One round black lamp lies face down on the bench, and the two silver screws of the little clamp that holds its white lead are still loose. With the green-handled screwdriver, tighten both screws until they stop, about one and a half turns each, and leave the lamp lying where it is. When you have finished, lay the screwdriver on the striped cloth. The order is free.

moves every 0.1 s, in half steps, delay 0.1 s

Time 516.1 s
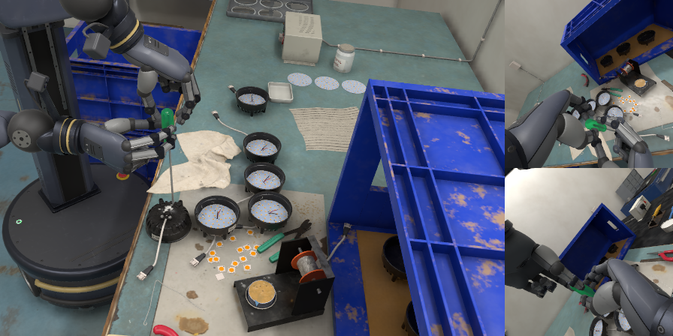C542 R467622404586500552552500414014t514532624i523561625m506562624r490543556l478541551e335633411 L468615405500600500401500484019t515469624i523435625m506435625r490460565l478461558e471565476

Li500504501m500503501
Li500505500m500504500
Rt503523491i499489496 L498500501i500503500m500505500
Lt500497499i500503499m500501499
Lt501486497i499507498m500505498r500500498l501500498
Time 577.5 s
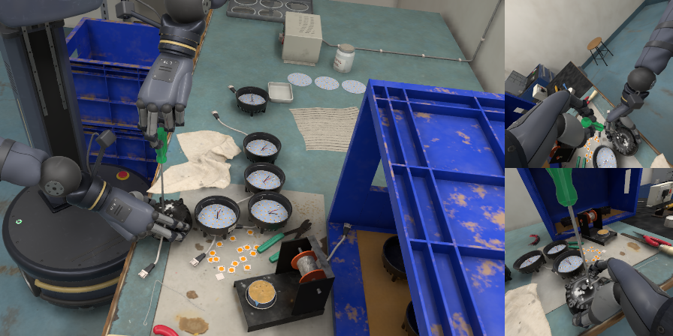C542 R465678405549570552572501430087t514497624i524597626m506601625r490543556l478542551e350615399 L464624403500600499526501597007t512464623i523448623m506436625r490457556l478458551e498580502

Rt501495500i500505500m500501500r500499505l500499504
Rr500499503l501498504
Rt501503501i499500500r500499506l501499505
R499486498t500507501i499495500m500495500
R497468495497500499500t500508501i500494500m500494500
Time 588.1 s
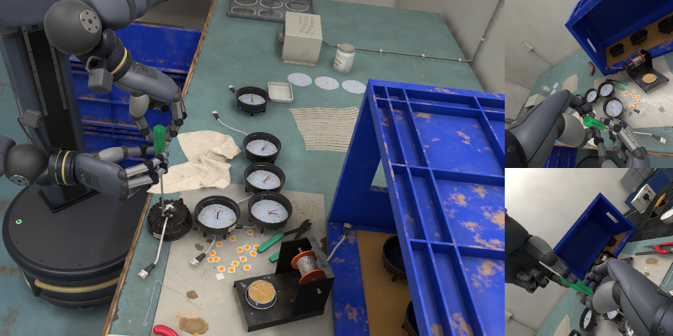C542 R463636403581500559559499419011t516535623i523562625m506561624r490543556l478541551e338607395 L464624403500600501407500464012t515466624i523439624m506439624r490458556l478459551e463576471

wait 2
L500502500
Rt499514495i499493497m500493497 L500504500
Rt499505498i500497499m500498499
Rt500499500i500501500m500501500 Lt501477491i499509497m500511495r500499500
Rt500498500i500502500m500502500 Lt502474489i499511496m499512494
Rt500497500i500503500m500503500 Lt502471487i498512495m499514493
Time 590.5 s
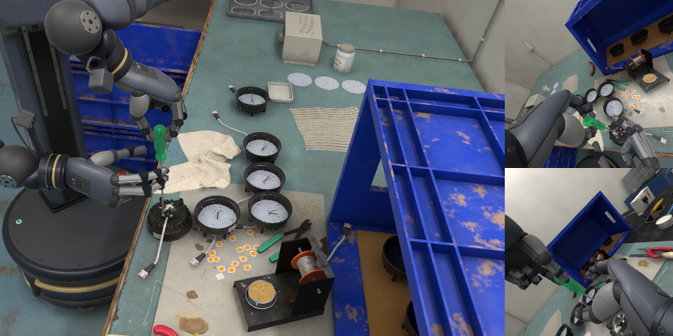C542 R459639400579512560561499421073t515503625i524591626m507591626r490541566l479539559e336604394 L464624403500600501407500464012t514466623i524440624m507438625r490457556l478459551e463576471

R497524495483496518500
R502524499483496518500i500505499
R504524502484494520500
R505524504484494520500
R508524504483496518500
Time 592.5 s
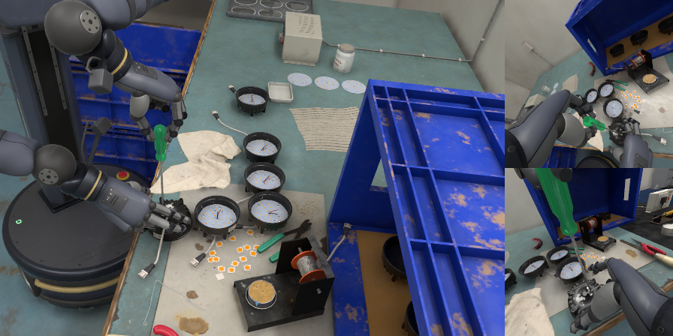C542 R465672404549571551572500431096t515488623i524605625m507606625r490541566l479539559e348612397 L464624403500600501407500464011t514465623i524440625m506438625r490457556l478459551e463576471

R504532502
R501526502
R501520502
R501510502r500499500
hold
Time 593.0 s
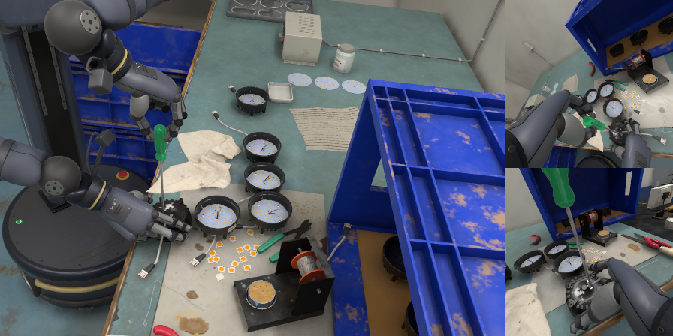C542 R465679405549571551572500431096t515488623i524605625m507606625r490541566l479539559e350616399 L464624403500600501407500464011t514465623i524440625m506438625r490457556l478459551e463576471

hold
Rt500509501i500494501m500494500
Ri500494501
Rt500508501i500499500m500494500
Rt500506500i500503499m500494500
Rt500501501i500504499m500494501 L498502501
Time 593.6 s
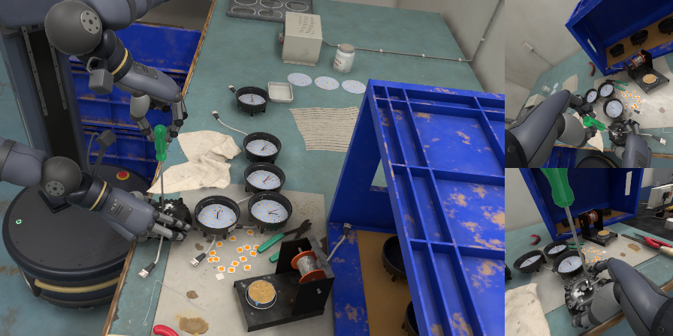C542 R466678405549571551572500431089t515496624i524601626m507599625r490540566l479539559e350615399 L464624403500600501407500464011t514465623i524440625m506438625r490457556l478459551e463576471

Rm500494500
R500502500t500503500m500499500
Rt500516501i500495501m500495500r500501499l500500499
Rt500527500i499489503m500489500r500500497l500500497
Rt500533499i499486503m499484499l501500497
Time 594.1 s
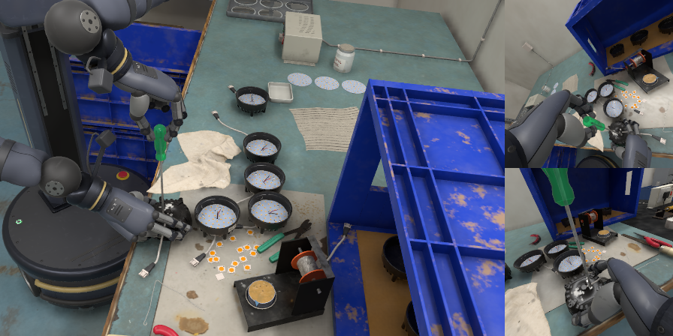C542 R465679405549571551572500431084t516499625i524599626m507597625r490540565l479539558e350616399 L464624403500600501407500464011t514465623i524440625m506438625r490457556l478459551e463576471

Rm499483499r500500497
Rt499530498i499489502m500482499r500500497l501501498
Rr500500497l500500498
Rt498530498i499492501r500500497l500500498
Rr500500497l500500498
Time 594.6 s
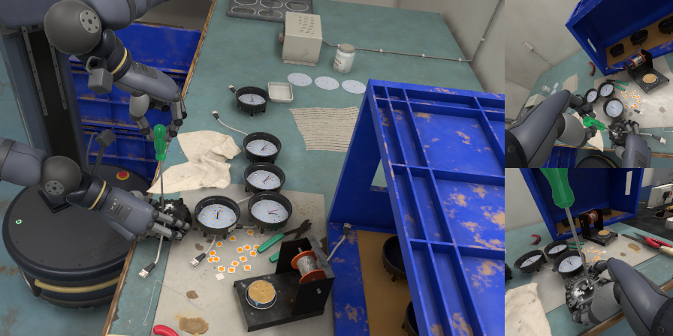C542 R465678405549571551572500431079t517501625i524595627m506596625r491540560l479540554e350615399 L464624403500600501407500464011t514465623i524440625m506438625r490457556l478459551e463576471

hold
Ri500494501r500501497l500501498
L500506500
L500508500
Rt497530498r499501499l500501499 L502510499500520500500
L501510497500558500500
L502510499501586502500
Rm501481499r500502499 L503508501501594502500
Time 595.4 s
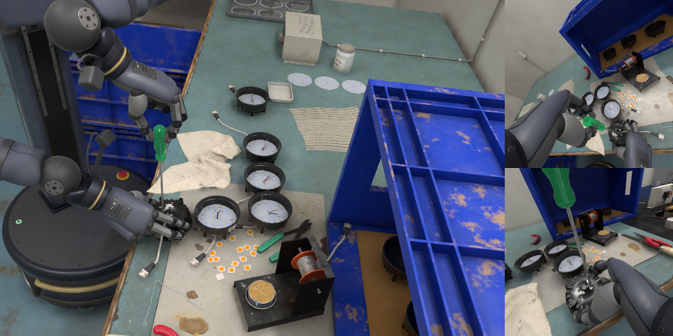C542 R465678405549570551572500431079t516502625i524595627m506596625r490541557l478541551e350615399 L464624403501600501400501490011t516466624i524439625m505440624r490457556l478459551e472575476

L503508501501596502500t500471487i497515495
L500510500501596502500
L500510500502598503500t494473487i497517493m500512493
L501510502502598503500t490475488i498518493
L501510502499576503500t487476489m501508495
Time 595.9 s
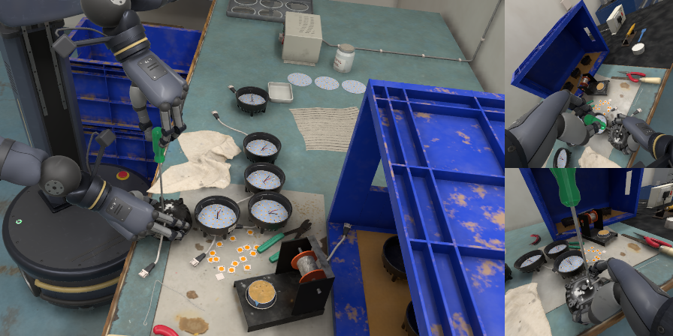C542 R465678405549571551572500431079t516502625i524595627m506596625r490543556l478541551e350615399 L464625403500600501428499570005t527462622i523437625m505446622r490457556l478459551e490576491

L501508502498538501500t485477489i498519493
Rt496530498 L500508500t484476489
Lt482476489m500506497
L502508499501502502500t480476488
hold
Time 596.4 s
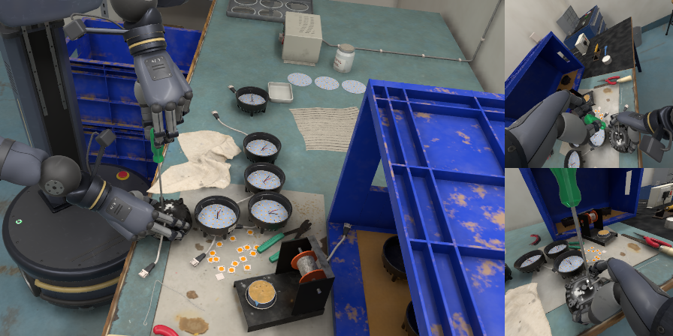C542 R465678405549571551572500431079t516502625i524595627m506596625r490543556l478541551e350615399 L464625403500600500448500585005t527461622i523437625m505446622r490457556l478459551e493577494

hold
Lt481477489m501505497
L500508500501488502500e495496492
L500508500501448502500e472490468
Re496506501 L500508500502410499500t481478489i499518493m501505498e448494443
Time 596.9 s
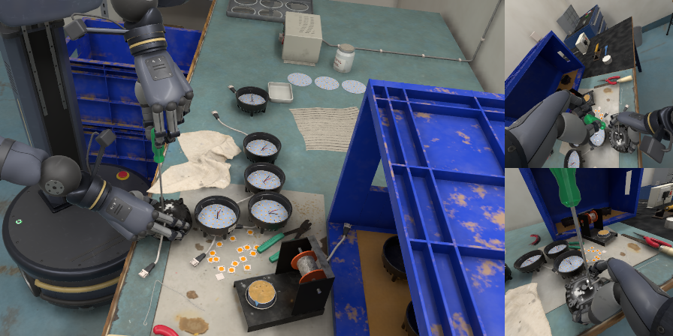C542 R465678405549571551572500431079t516502625i524595627m506596625r490543556l478541551e350615399 L464625403500600500445500583005t527462622i523437625m505446622r490457556l478459551e492576494

Rt495530498i499495501 L499508498502394499500e431504431
L499510498500404500500t484476488i498516494m501510496e432508437
L500510500500444500500t487476488i497513495m500513494e456506462
L501508502500480500500e484506487
Le498506497
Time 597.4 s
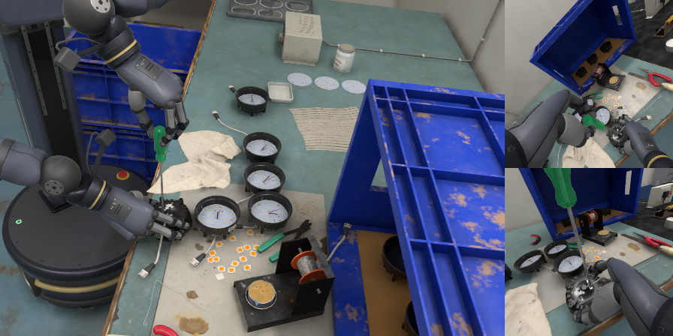C542 R465678405549570551572500431079t516502625i524596627m506597625r490543556l478541551e350616399 L464625403500600500403500522009t510463623i525440624m505438625r490457556l478459551e478576480

Lt497476489m500516492
hold
L499508498501508502500t499475489i497511496
L501508497501524502500
Rt496519500i499496501m501487500 L502510499501534502500
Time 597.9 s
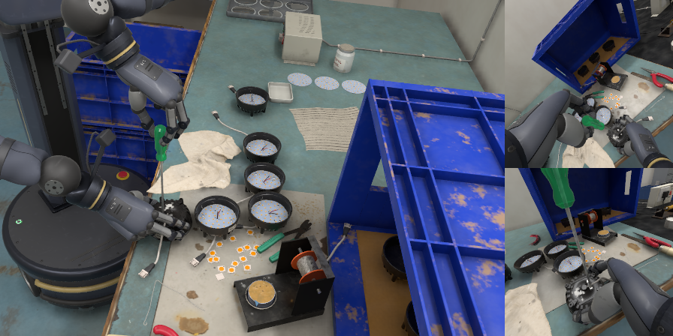C542 R465678405549570551572500430079t516502625i524595627m506596625r490543556l478541551e350615399 L464625403500600501403500523009t509463622i525441624m505439624r490457556l478459551e478576480

Rt499504500i500499500m500497500 L503510501501526502500t500475489
Rt500499500i500501500m500501500
Rt500498500i500502500m500503500 Lt501475489i497512496
Rt499497500i500503499m500504500
Rt499495500i500502499m500505500r500500501l500500501
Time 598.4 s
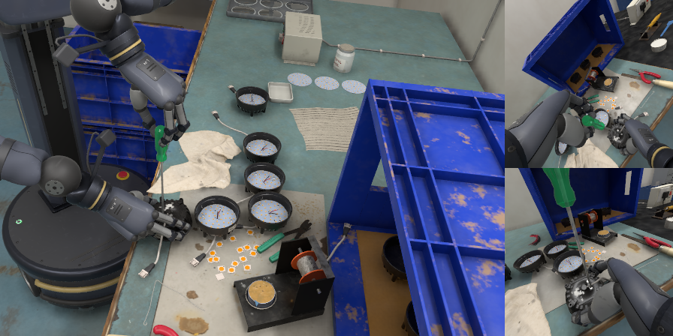C542 R465678405549571551572500431085t517499625i525599626m506599625r490543556l478541551e350615399 L464625403501600501408500538009t510464623i525440624m505439624r490457556l478459551e482576483

Rt498491499i499504499m500505500r500498504 Lt501474489i496513495
Rt498490498i499507498m500504500r500499503l500498505
Rt499495499i499508497r500498506l500499503
Ri499507498r500499505l501497504 Lt502474488i497514494
R497492495i500502499r500500504l501499503
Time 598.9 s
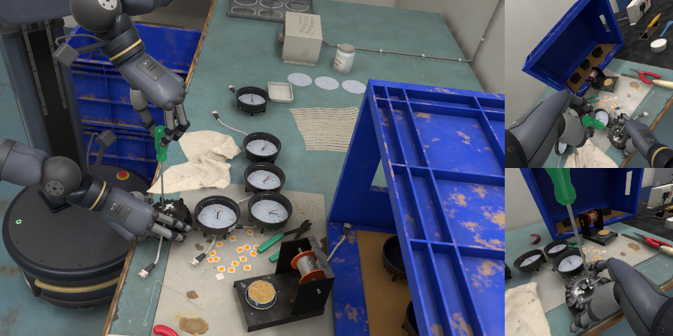C542 R465679405549571551572500431096t515488623i524605625m506605625r490541561l478540555e350615399 L464625403500600501408500539009t510464623i524440625m505439624r490457556l478459551e482576483

R485470481r500500502l501499503
R471450467496500505500i500496501r500500503l500500503 Lt503474489
R460444454487502513500t500505501i500494502m500497500r500499501l500500501
R455450450480502520500t500504501i500491501m500495500r500500502l500500501
R458460451476502525500t500512501i500485501m500488500r500500501 Lt504474488
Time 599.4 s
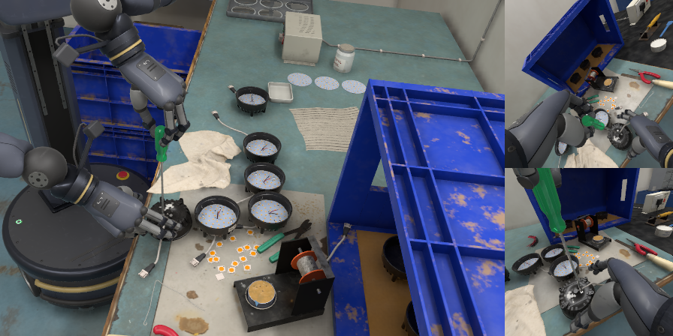C542 R458669398545577546571500430096t515491624i524602625m506603625r490540565l479539559e342605394 L464625403501600501408500539009t510464623i524440624m505439624r490457556l478459551e482576483

R466470455475502528500t500513500m500488500
R469480460475502528500i500489500m500488500e498458487
R470484462474502526500t500510500i500489500m500488500
R472486461474502526500t500512500i500489500m500488500 Lt505474489i497515494
R474490464475502528500t500506500i500496500m500494500
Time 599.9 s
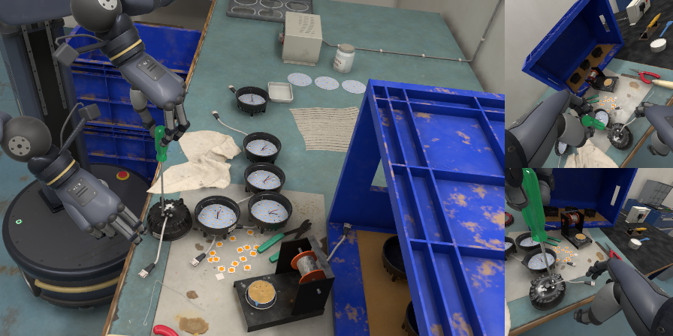C542 R449663387527592527570501429066t515506624i524585626m506588625r490540566l479539559e341597392 L464625403500600501408500539009t511464623i524440624m505439624r490457556l478459551e482576483

R477494469474502529500t500504500i500497500m500495500
R480498473473502528500t500503500
R482502476474502526500t500501500m500499500
R485510481475502528500t500511499i500493499m500494499r500500498l500501499 Lt506474489
R490516485475502528500t499500500i500499500m500499500r499500500l500501500e543488500
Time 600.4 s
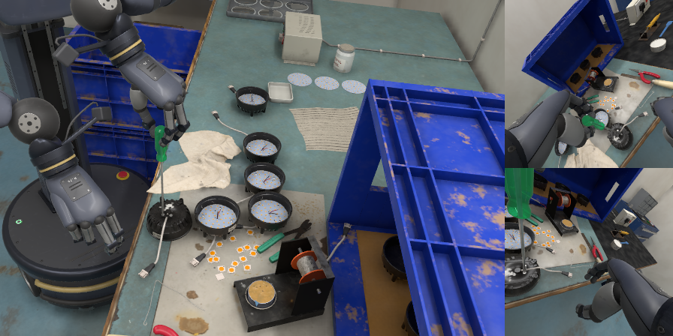C542 R442662378503600504568501427049t515514625i524578626m506579625r490540566l479539559e345592391 L464625403500600501408500539009t511464623i524440624m505439624r490457556l478459551e482576483

R495522489474502526500t499500500e550494503 L500510500
R500528493473502528500t500497500r500500501
R502534499473502528500
R504536502474502526500l501499500
R504538502476502525500 Lt507474488i497516493
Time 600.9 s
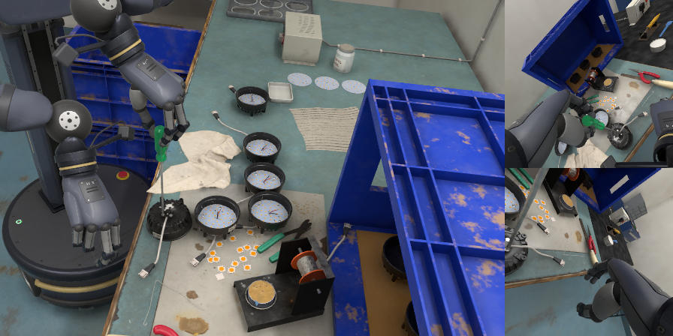C542 R439668374478596480567500426046t515516624i524577626m506578625r490540566l478540559e358592392 L464625403500600501408500539009t511464623i524440624m505439624r490457556l478459551e482576483

R504532502481502522500
R503520501485502514500
R503510501493500507500
R500504500
hold
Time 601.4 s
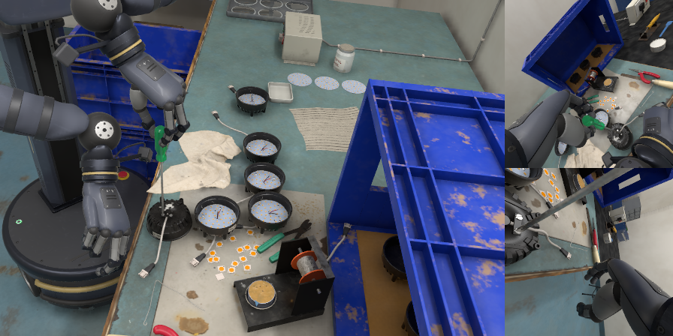C542 R439674374463586467566499425046t515516624i524577626m506578625r490540566l479539559e369597396 L464625403500600501408500539009t512464623i524440624m505439624r490457556l478459551e482576483

hold
R499484498506500491500t500501500i500499500m500499500 Lt508473488
R497468499515500483500t500506499i500497499m500497499r500500499
R494454499520502475500t500503500i500497500m500497500r500499500e445472479
R491452501523502473500t500505500i500497500m500497500r500500499e436470480
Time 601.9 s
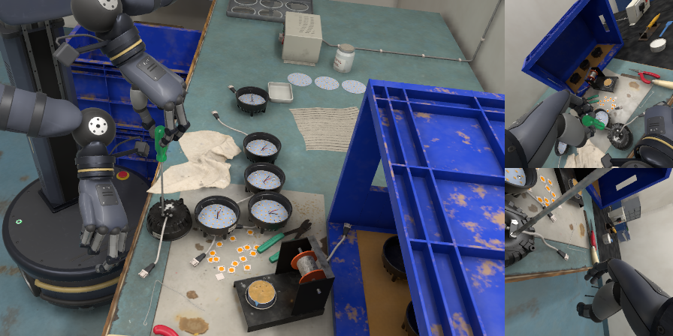C542 R439670375470591473566499425042t515519624i523575625m506576625r490540566l479539559e362593393 L464625403500600501408500539009t512464623i524440624m505439624r490457556l478459551e482576483

R494452502523500470500t500499500i500499500r500500501
R498456504523500470500t500504500i500498500m500498500r500500499
R500462507525502472500t500499500i501500500m501500500r500500501
R503468508525502472500i500499500
R504476509523500470500i500501500
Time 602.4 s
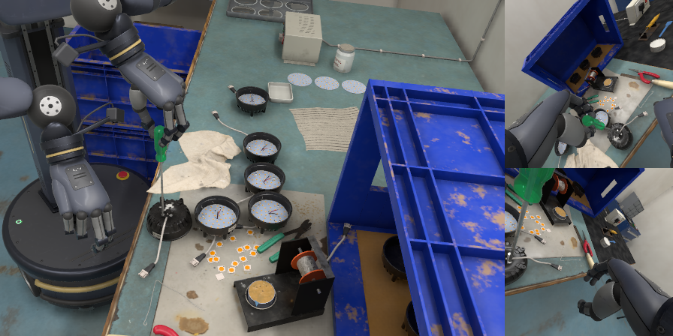C542 R439659377493599491564498424036t515522624i524573625m506573625r490540566l479539559e348590390 L464625403500600501408500539009t512464623i524440624m505439624r490457556l478459551e482576483

R505478511523500470500i499500500 Lt509473489i496517493
R506480513525500472500
R509482513525502472500e463500503
R509484513523502470500t500505500i500498500m499498500r500500498l500501499
R509486513523500470500t500499500i501500500m499500500r500500499l500501500
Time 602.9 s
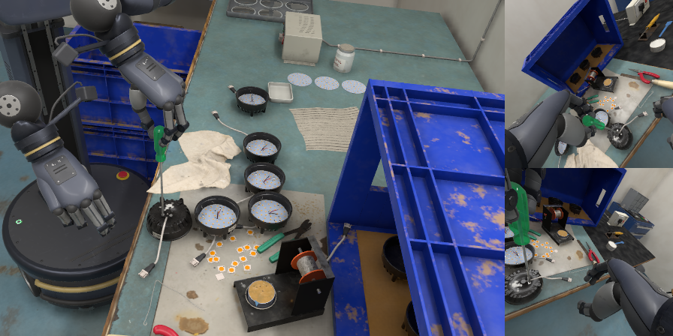C542 R441653381520597513563497423039t515520624i523573625m507574625r490540567l479539559e336591391 L464625403500600501408500539010t514464623i524440625m505440624r490457556l478459551e482576483

R509488513522500471500t500504500i500498500m500498500
R510488512522500471500t500499500i501500500m500499500r500500501l500500501
R510488515525502472500m500499500
R513488516525502472500
R513488516523500470500
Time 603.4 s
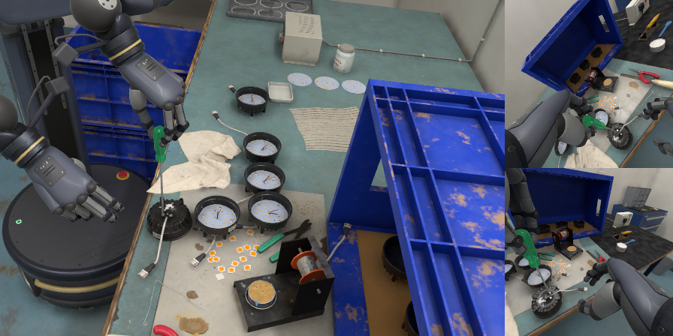C542 R445648386547582534562497421035t515522624i524572625m506572625r490540566l479539559e328595393 L464625403500600501408500539010t514464623i524440625m505440624r490457556l478459551e482576483

R512488514523500470500
R513490516523500470500
R515490516523502470500i499499500
R517488515525502472500
R517488515525500472500
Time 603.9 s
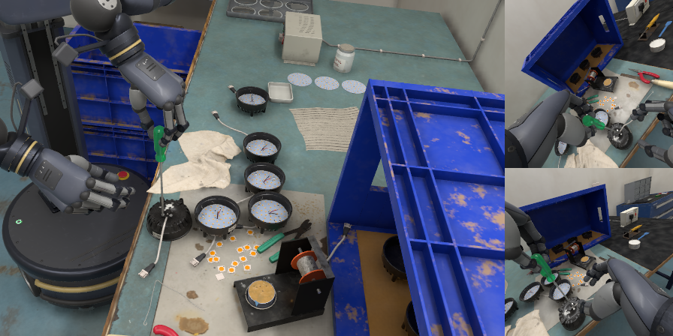C542 R448644391565560547561497420036t515522624i524572625m506572625r490540566l479539560e325599394 L464625403500600501408500539010t514464623i524440625m505440624r490457556l478459551e482576483

R520486516523500470500t500504500i500498500m500498500r500500499l500500499
R521488517522502471500t500501500i500499500m500499500r499500500l501500500
R524486518523502473500t500503500i500498500m500498500r500500499
R525486517525500472500t500499500i500499500m501500500r500500501l500500501
R532486520523500470500t500504500i500498500m500498500r500500499l500500499e525536510
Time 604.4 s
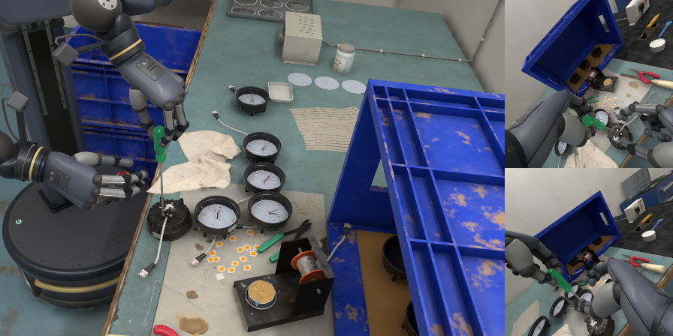C542 R454639396577530556559499419032t515524624i523570625m506571625r490540566l479539559e327605396 L464625403500600501408500539010t514464623i524440625m505440624r490457556l478459551e482576483

R534490523522502471500t500502500m500497500r500500501l500499500e527550516 Lt507473488m501514494
R535496525519502478500t500505499i500497499m500497499r500500499l500500499e528548517
R532498520513500484500t499500500i500499500m500499500r500500501l500500501
R520502513508500490500t500505499i500497499m500498499r500500499l500501500 Li496518492m500512494
R508502504t501510498i500495499m500496499r500500497l500500498
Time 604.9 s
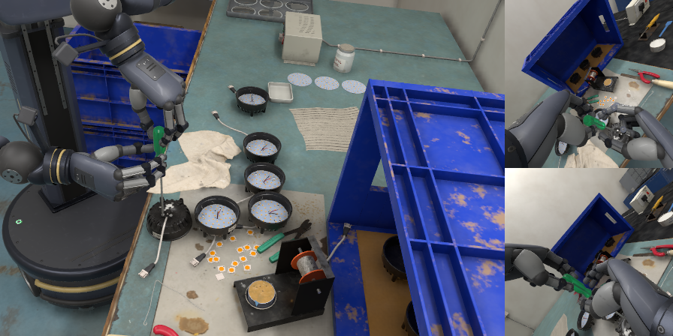C542 R463635402581501559559500419025t515527624i523567625m506568625r490540566l479539559e335615399 L464625403500600501408500539010t516465624i524439625m506440624r490457556l478459551e482576483

Rt500498500i500501500m500501500r500501500l501500500 Lt505474489m500511495
Rt500495501i500502501m500502501r500500501l500500501
Ri500503501 Lt504473488m500512495
hold
R502502499
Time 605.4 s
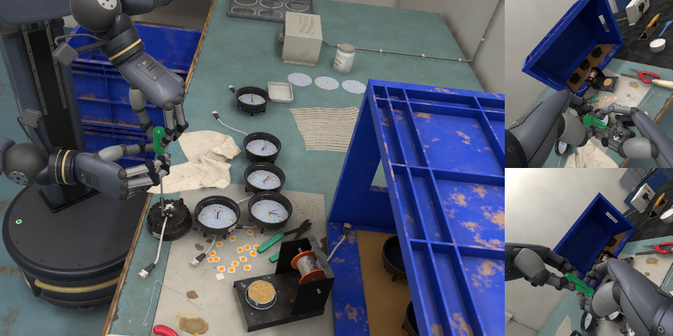C542 R463635402581500559559500419027t515526624i524568625m506568625r490540566l478539560e335615399 L464625403500600501408500539010t517465624i523438625m506440624r490457556l478459551e482576483

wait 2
R502502496t500503500i500499500m500499500
Rt500508498i500496499m500496499r500501498l501500498 Lt503473488
R501502497t500505500i500495500m500495500r500501500l501500500
hold
Rt500501501i500497500m500496500r500500501
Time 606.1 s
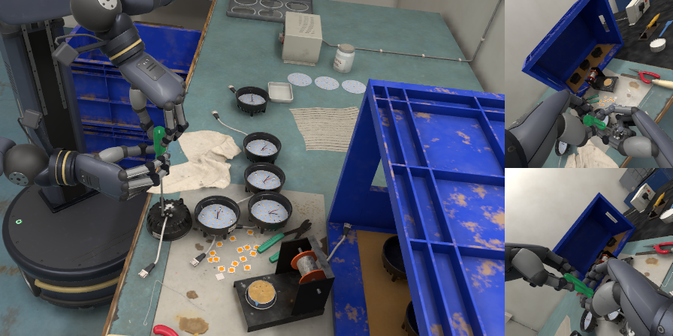C542 R463635402581500559559500419018t515531624i524564625m506564625r490541566l479539559e335615399 L464625403501600501408500539010t516465624i523438625m506440624r490457556l478459551e482576483

Rt500502500i500499500m500496500 Lt502474488
Rt500503500i500501500m500496500
Rt500504500m500501500
Rt500504499i500497499m500498499
Rt501512496i499493498m500494497r500500498l500500498
Rt502519493i498489497m499489496r500500497
Rt502520492i498489496m499489495l500500497 Lt501473488i497519492
Ri499489497r500500497
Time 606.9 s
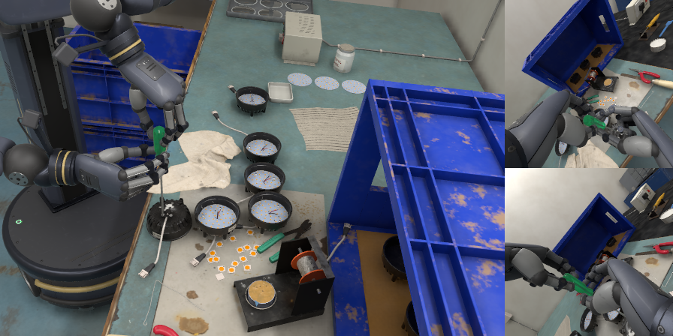C542 R464635402581500559559500419012t515534624i523562625m506561625r490540564l479540558e335615399 L464625403501600501408500539010t516465623i523438625m506441624r490457556l478459551e482576483

Rm500489496r500500497l501500498
R502504499t502520493l501501498
R502506499r500500497l501501498
R500506500
Rt501521492m499490495r500500497l500500498
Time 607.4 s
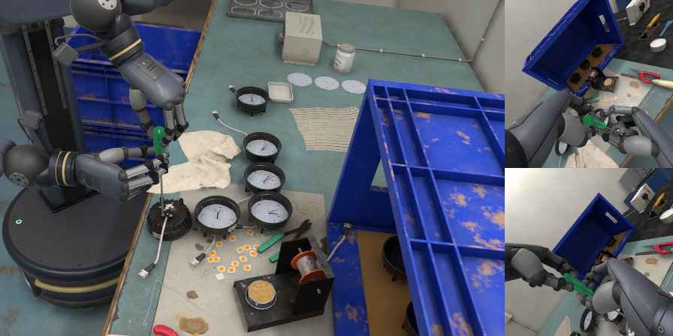C542 R464636402581499559559500419012t516534624i524562625m507560625r490540560l479540554e335615399 L464625403501600501408500539010t516465623i523438625m506441624r490457556l478459551e482576483

hold
Rr500501497l500500498
L502502499500500500500
Lt500473488
Rr499501499l500501499
hold
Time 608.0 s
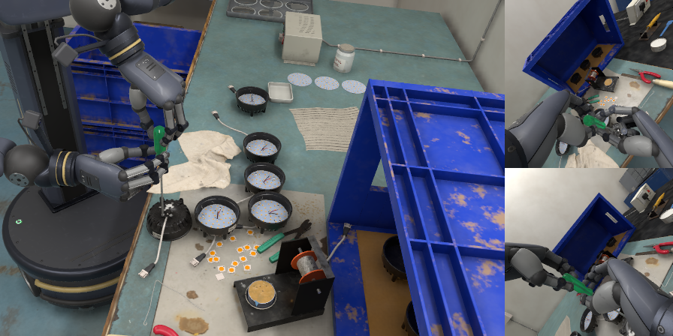C542 R464636402581499559559500419012t516534624i524562625m507560625r490541557l479541552e335615399 L464625403501600501408500539010t516465623i523438625m506440625r490457556l478459551e482575483

hold
L502500499500500500500
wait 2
Lt499473489m500512494
Lt499480492i498515494m500509495
Lt500493498i499505499m500503499
Lt500501500i500499500m500499500
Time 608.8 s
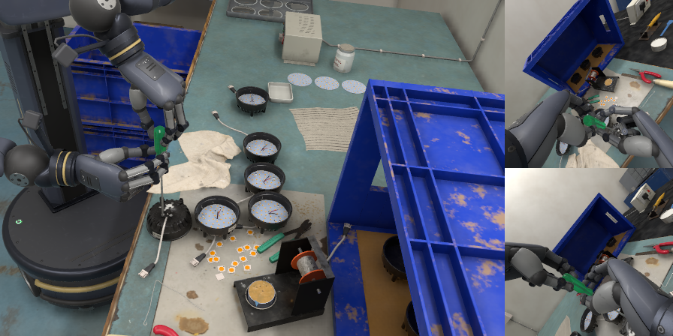C542 R464635402581499559559500419012t516534624i524562625m507560625r490542556l478541551e335615399 L464625403501600502408500539010t516465623i524439625m506440625r490457556l478459551e481575483

Lt500502500i499497500m500498500
L500502500t500503500i499497500m500496500
Lt500504500i499496500m500495500
Lt499509500i500492500m500491500r500502503l500501501
Lr500501503l501502505
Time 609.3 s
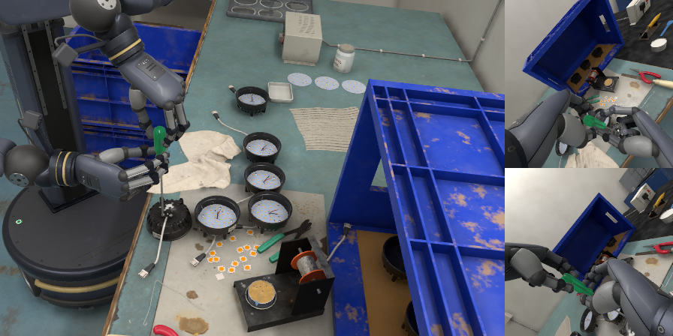C542 R464635402581499559559500419012t516534624i524562625m507560625r490542556l478541551e335615399 L464625403501600501408500539020t516469624i523434625m506436625r490457556l478459551e482575483

Li500498500r500502507l500501504
Li500501500r500501504
L500496500498500501500i500501500l500500502
L501474502492498503500r500500502
L501450504486496504500t500501501m500499501l501500502
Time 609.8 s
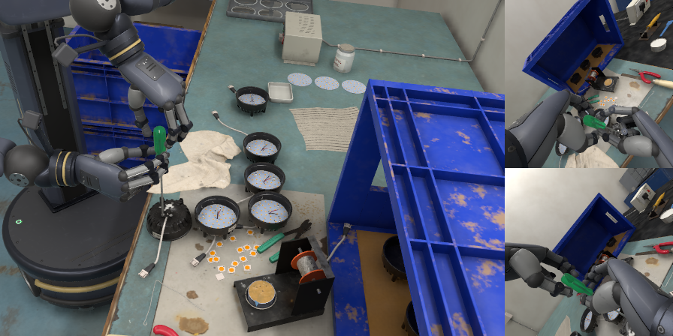C542 R464636402581499559559500419012t516534624i524562625m507560625r490542556l478541551e335615399 L464625403501600501408500539032t515476624i524430625m506429625r490459562l478460556e482575483

L500446512476494504500r500500502
L500456519469492504500i500499500r500500502l501500502
L500472522464490504500
L500486522464490504500
L499496524464490504500r500501501l500501501e530514535
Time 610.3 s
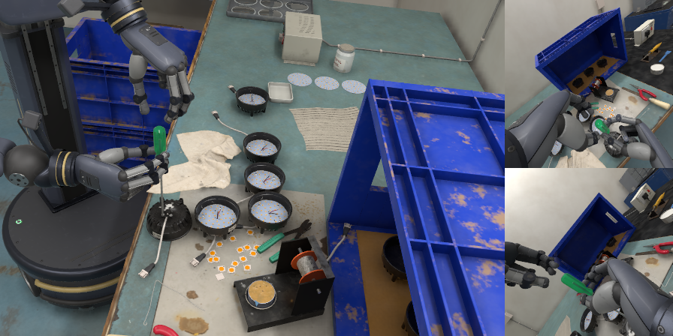C542 R464636402581499559559500419012t516534624i524562625m507560625r490542556l478541551e335615399 L464613406498597475405506531034t515477625i524429625m506428626r490459565l479460559e491575492

L499500524464490504500t500501500
L498504523466490506500
L497508521466490506500
L499510520464490504500
L499512520464490504500
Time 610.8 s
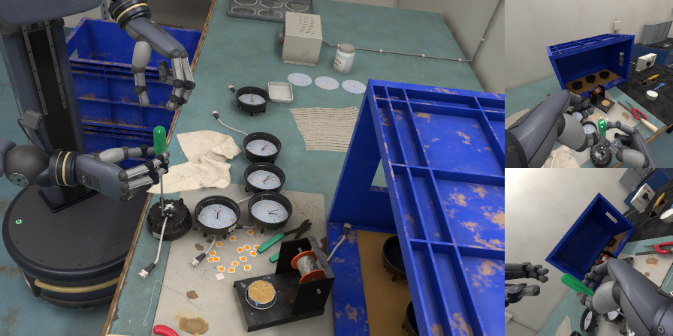C542 R464636402581499559559500419012t516534624i524562625m507560625r490542556l478541551e335615399 L463613411498583444402510519035t515478625i524429625m506428626r490460566l478461559e497582500

L498514516464490504500
L499518513464490504500e508532519
L500522512464490504500e505538518
L499524510464490504500e497558517
L497528507464490504500e489578517
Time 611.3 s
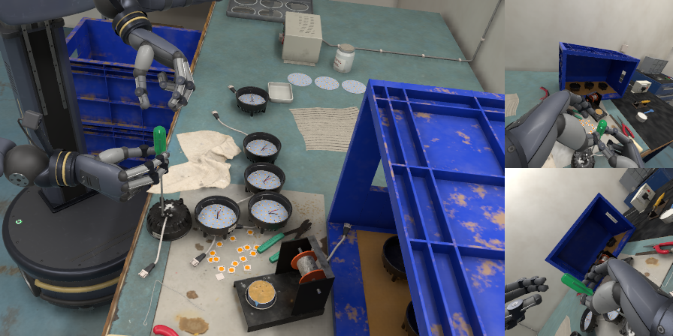C542 R464636402581499559559500419012t516534624i524562625m507560625r490542556l478541551e335615399 L463616415501560420401511507035t515478625i524429625m506428626r490460566l478461559e498593506

L498530504464490504500e487582520
L499530503464490504500e480584520
L500530500463490505500e474582522
L499532496463490505500e467578519
L501532490464490504500t500498499m500501499e462576515
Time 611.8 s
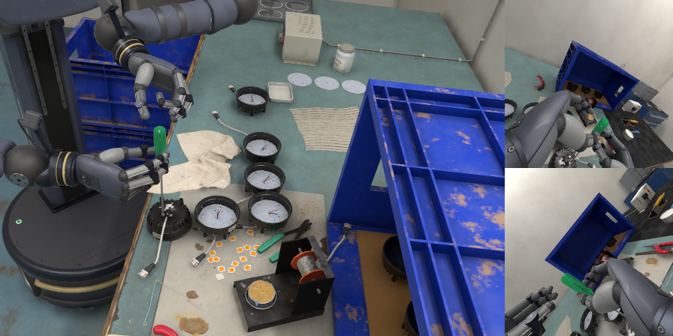C542 R464635402581499559559500419012t516534624i524562625m507560625r490542556l478541551e335615399 L463622415507535406400507495035t515478625i524429625m506428626r490460566l478461559e494611510

R500506500 L500528478464490504500t500499500i500501500m500501500e450582511
L503522465464490504500t500497500i500503500m500502500e429596516
L505514456471492503500t501495500i500502500m500502500e417590512
L507510457479494502500t500498500i500502500e423570503
L506504472488496500500e451538499
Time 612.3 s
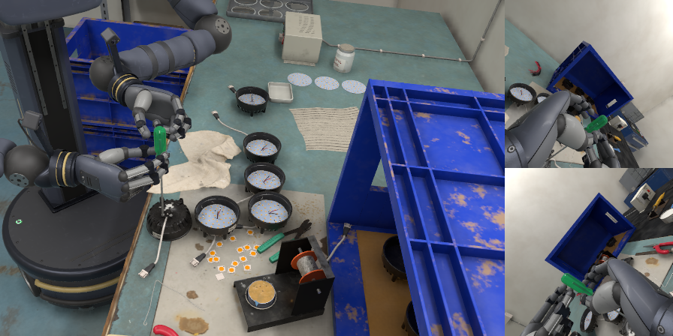C542 R464636402581499559559500419012t516534624i524562625m507560625r490542556l478541551e336615399 L464628407515503401401500485029t515474624i524431625m506431625r490460566l478461559e475636513

L502500489e483514499
Lt500501500
hold
L502500499t500497500i500503500m500503500
L502498499t500494499i500502500
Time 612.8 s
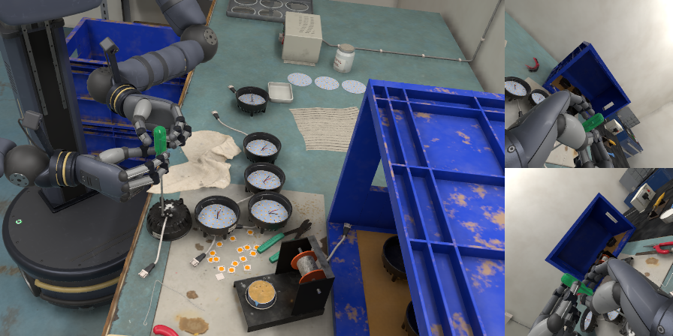C542 R464636402581499559559500419012t516534624i524562625m507560625r490542556l478541551e335615399 L465628404516500401401499484029t515475624i524431625m506431625r490460566l478461559e472638513

Lt500497500i500502500
L502498499t500496500i500504500m500505500
Lt500502500
Li500504500m500505500
Li500505500m500505500
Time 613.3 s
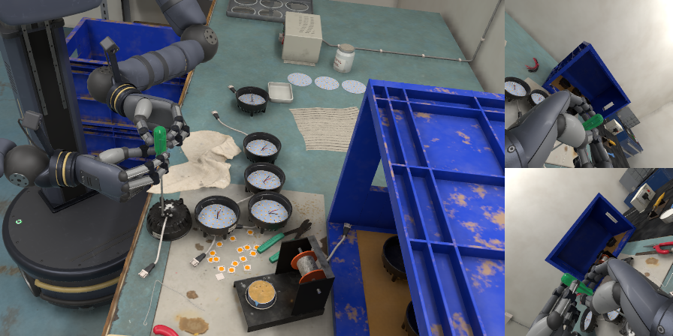C542 R464636402581499559559500419012t516534624i524562625m507560625r490542556l478541551e335615399 L465627404516500401401499484020t515472624i524437625m506437625r490460566l478461559e473638513

Lm501500500
Li500503500
Lt501487497i499505498m500506497r500500499l501499499
Lt503473491i498512495m499513494r500500497l501499497
Lt504465485i497517492m499518491
Lt504467486i497517493r500500497
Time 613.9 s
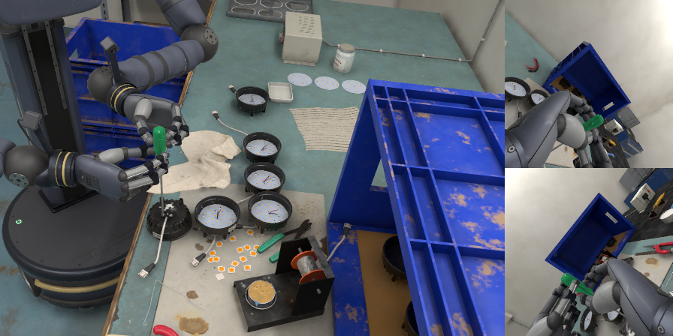C542 R464636402581499559559500419012t516534624i524562625m507560625r490542556l478541551e335615399 L465627404516500401401499484015t515470624i524440625m506440625r490460564l479460558e473638513

Lt504467486i497518493m498517492r500500497l501500498
Ll501500498
Lr500500497l500500498
Lr500500497l500500498
hold
